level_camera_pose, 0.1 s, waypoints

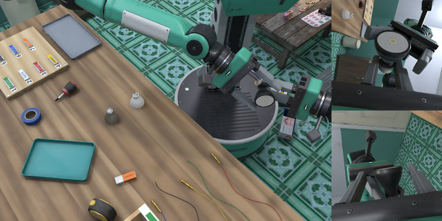R 234 618 494, 76 43 -48, -49 87 -1, 76. L 245 623 528, -88 6 47, -5 -100 4, 27. Camera 887, -1 81 59, 100 2 0
R558654373576543452451587499076 L561656382412506547495400504027

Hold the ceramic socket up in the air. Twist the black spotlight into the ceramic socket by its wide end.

R557654373577545455449586499076 L560655382412506546496400504017
